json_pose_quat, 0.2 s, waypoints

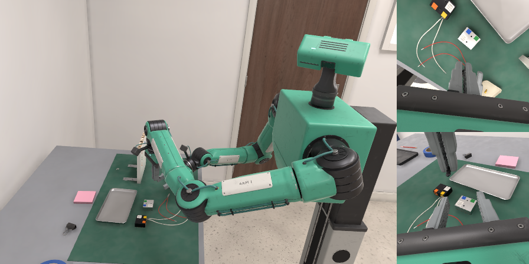R 566 -164 102, 78 53 -34, 58 -82 3, 48. L 594 -127 152, -1 0 -100, 51 -86 -1, 4. Base. Camera 490 972 872, -4 -91 -42, -100 1 8
{"right": {"position": [0.566, -0.164, 0.102], "rotation": [0.161, -0.777, -0.257, -0.552], "gripper": 0.048}, "left": {"position": [0.594, -0.127, 0.152], "rotation": [0.003, -0.964, -0.266, 0.003], "gripper": 0.004}, "base": [0.000, 0.000, 0.000]}

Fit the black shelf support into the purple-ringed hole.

{"right": {"position": [0.556, -0.158, 0.125], "rotation": [0.134, -0.768, -0.265, -0.567]}, "left": {"position": [0.593, -0.128, 0.152], "rotation": [0.004, -0.955, -0.295, 0.003], "gripper": 0.000}}
